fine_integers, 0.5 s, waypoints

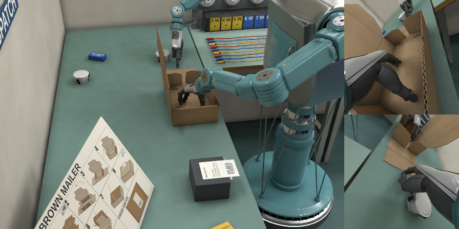R 426 -446 772, -3 -5 -100, 45 89 -6, 0, tips 33 78 94, 29 110 121, 6 41 64. L 477 -35 776, 1 -1 -100, -47 88 -1, 96, tips 15 12 123, 21 -106 124, 4 -105 125. Base. Camera 915 1273 1753, -21 -78 -59, -96 27 -1
42592,-44599,77193,-7299,-30367,928,0,3262,7791,9409,2858,11013,12145,560,4051,6423,47657,-3532,77634,-7529,30433,-153,9600,1516,1195,12275,2145,-10567,12417,397,-10502,12516,0,0,0

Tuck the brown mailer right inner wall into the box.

42566,-44558,77084,-7302,-30327,1002,0,3341,7815,9501,2935,10904,12150,515,4065,6387,47710,-3339,76034,-7537,30499,55,9600,1517,1121,12319,2136,-10580,12464,398,-10976,12572,-11,46,-1
